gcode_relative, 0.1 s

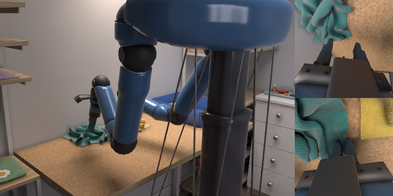R 557 -79 15, 2 13 -99, -17 -98 -14, 13. L 542 97 126, 38 0 -92, -76 57 -31, 52. Base. Camera -632 842 615, 70 -66 -26, -68 -73 1

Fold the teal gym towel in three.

T1 G91 G1 X0.2 Y0.9 Z0.0 A0.4 B0.1 C0.0 S9.4
